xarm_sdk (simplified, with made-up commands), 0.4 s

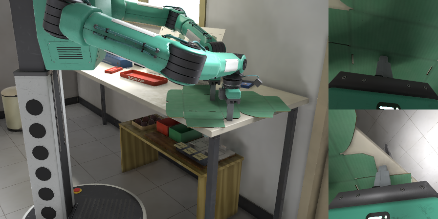R 616 -97 12, 0 0 -100, -1 -100 0, 0. L 579 132 15, 0 0 -100, -1 -100 0, 0. Base. Camera 384 -1278 483, -1 94 -35, 100 1 0
right.set_servo_cartesian([615.7, -97.0, 12.0, -179.8, -0.2, -0.5])
right.set_gripper_position(0)
left.set_servo_cartesian([578.6, 132.3, 14.9, 179.9, -0.3, -0.8])
left.set_gripper_position(0)
base.move(0.0, 0.0, 0.0)

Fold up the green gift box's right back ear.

right.set_servo_cartesian([617.7, -89.6, 10.2, -179.7, 0.1, -0.6])
right.set_gripper_position(3)
left.set_servo_cartesian([578.5, 131.9, 7.1, 180.0, -0.1, -0.8])
left.set_gripper_position(1)
base.move(0.0, -0.1, 0.0)
